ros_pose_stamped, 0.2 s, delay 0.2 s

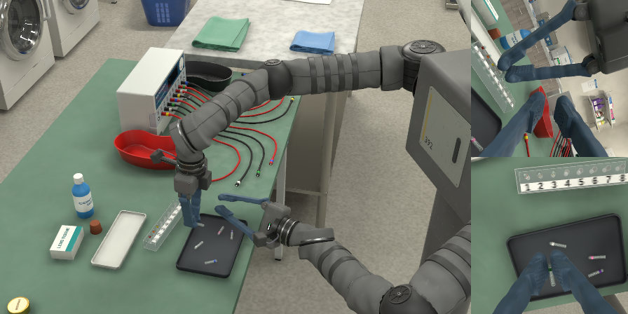R 659 -125 102, 4 -2 -100, -54 -84 -1, 4. L 581 -120 139, 67 -74 0, -37 -33 86, 13. Camera 819 1003 1130, -19 -78 -60, -97 24 -2
right_pose: {position: {x: 0.6588, y: -0.1245, z: 0.1020}, orientation: {x: 0.959, y: -0.282, z: 0.021, w: 0.002}}
right_gripper: {position: 0.0038}
left_pose: {position: {x: 0.5807, y: -0.1198, z: 0.1394}, orientation: {x: 0.702, y: 0.073, z: 0.418, w: 0.572}}
left_gripper: {position: 0.0130}

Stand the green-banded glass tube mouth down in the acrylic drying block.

right_pose: {position: {x: 0.6520, y: -0.1461, z: 0.1439}, orientation: {x: 0.977, y: 0.132, z: 0.166, w: -0.023}}
right_gripper: {position: 0.0050}
left_pose: {position: {x: 0.5961, y: -0.1379, z: 0.1392}, orientation: {x: 0.703, y: 0.074, z: 0.417, w: 0.571}}
